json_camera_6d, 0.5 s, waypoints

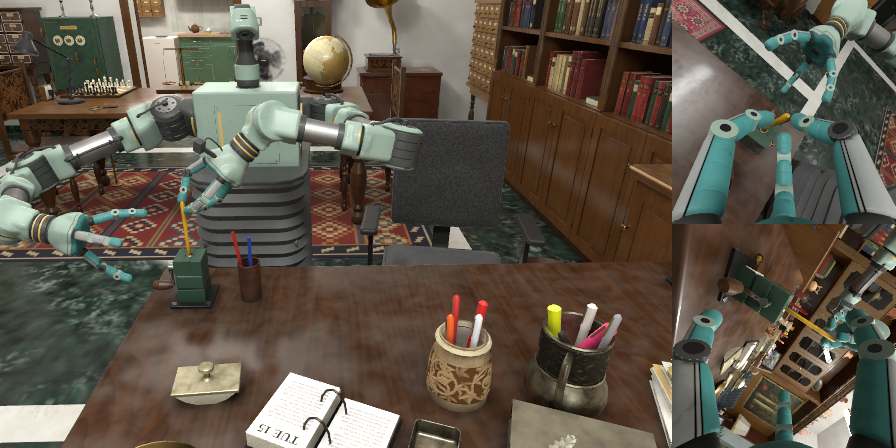R -434 43 1015, 97 20 12, 23 -89 -40, 142, tips 0 -82 147, 71 41 147, -71 41 147. L -303 -41 1010, -71 70 10, -70 -72 2, 21, tips 0 18 147, 19 -11 147, -14 -8 146. Camera 607, 0 -91 -42
{"right": {"position": [-0.434, 0.043, 1.015], "rotation": [-0.027, -0.417, 0.909, 0.229, -0.887, -0.400], "gripper": 0.142, "thumb": [0.000, -0.082, 0.147], "index": [0.071, 0.041, 0.147], "middle": [-0.071, 0.041, 0.147]}, "left": {"position": [-0.303, -0.041, 1.010], "rotation": [-0.089, 0.056, -0.994, -0.698, -0.716, 0.022], "gripper": 0.021, "thumb": [0.000, 0.018, 0.147], "index": [0.019, -0.011, 0.147], "middle": [-0.014, -0.008, 0.146]}}

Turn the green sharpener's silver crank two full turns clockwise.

{"right": {"position": [-0.391, 0.068, 1.015], "rotation": [-0.028, -0.413, 0.910, 0.050, -0.910, -0.411], "gripper": 0.142, "thumb": [0.000, -0.082, 0.147], "index": [0.071, 0.041, 0.147], "middle": [-0.071, 0.041, 0.147]}, "left": {"position": [-0.225, -0.103, 1.006], "rotation": [-0.089, 0.056, -0.994, -0.697, -0.717, 0.022], "gripper": 0.115, "thumb": [0.000, 0.067, 0.146], "index": [0.062, -0.036, 0.147], "middle": [-0.059, -0.034, 0.147]}}
